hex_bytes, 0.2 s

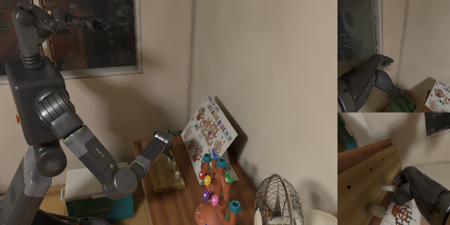R 10 902 1182, 43 88 20, -43 0 90, 21, tips 15 22 124, 15 72 125, 6 44 74, -10 41 66, -22 39 60. L -330 396 1537, 75 66 0, -28 31 -91, 96, tips 15 12 123, 21 -106 124, 4 -106 125, -13 -107 122, -28 -104 102. Base. Camera 971, 0 49 87, 100 -1 0

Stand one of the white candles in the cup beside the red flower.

81E7FC834800800800D4880181D8018027E57FA800800800800800800800800800800800800800800800000800800800800800800800800800800800800800800800800800800
